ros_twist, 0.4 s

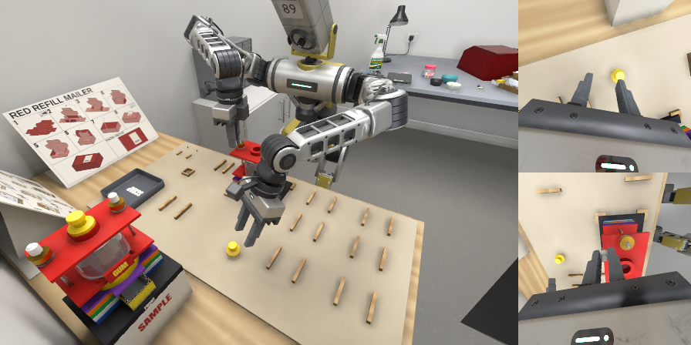R 461 -48 1038, 1 0 -100, -99 -17 -1, 13. L 658 115 946, 37 -21 -91, -50 -87 0, 40. Base. Camera 930 336 1398, -66 -43 -62, -52 85 -3

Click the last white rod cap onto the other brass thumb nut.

right_twist: {linear: {x: -0.085, y: -0.019, z: 0.043}, angular: {x: 0.01, y: 0.01, z: 0.18}}
right_gripper: {position: 0.008}
left_twist: {linear: {x: 0.000, y: 0.000, z: 0.000}, angular: {x: 0.00, y: 0.00, z: 0.00}}
left_gripper: {position: 0.040}
cmd_vel: {linear: {x: 0.000, y: 0.000}, angular: {z: 0.000}}
